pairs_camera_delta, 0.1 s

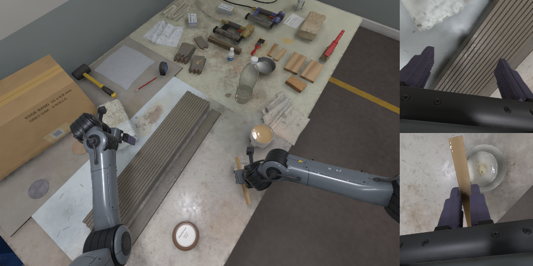R 176 172 822, -5 17 98, 98 -18 7, 17. L -326 33 811, 13 25 96, 99 2 -14, 94. Base. Head 0 64. Camera 950, 0 -44 -90

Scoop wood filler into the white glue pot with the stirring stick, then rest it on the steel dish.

R: position x=-30 y=+33 z=+6 rotation rx=-2.9 ry=-1.5 rz=-3.6 grip=-17 | L: position x=+0 y=+0 z=+0 | base forward=+0 left=+0 turn_left=+0.0 | head pan=+0.1 tilt=+0.0
